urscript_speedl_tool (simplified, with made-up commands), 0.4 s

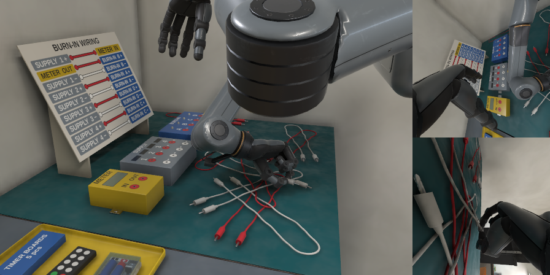R 196 400 771, 60 70 -38, 68 -20 70, 0, tips 16 36 107, 25 58 109, 6 44 67, -13 40 59. L -36 91 725, -16 98 -14, 38 -7 -92, 96, tips 17 13 122, 29 -106 123, 6 -107 125, -18 -107 121. Base. Camera 424, 0 35 94, 100 0 0

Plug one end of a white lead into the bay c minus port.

right: speedl(in_tool([0.016, 0.029, -0.058, 0.06, 0.22, -0.03]), a=5)
right: rq_move(254)
right: set_thumb([0.002, 0.010, -0.005])
right: set_index([0.000, -0.008, -0.004])
right: set_middle([0.000, 0.003, -0.009])
right: set_ring([0.000, 0.005, -0.004])
left: speedl(in_tool([0.000, 0.000, 0.000, 0.00, 0.00, 0.00]), a=5)
left: rq_move(0)
left: set_thumb([0.000, 0.000, 0.000])
left: set_index([0.000, 0.000, 0.000])
left: set_middle([0.000, 0.000, 0.000])
left: set_ring([0.000, 0.000, 0.000])
set_base([0.000, 0.000, 0.000])
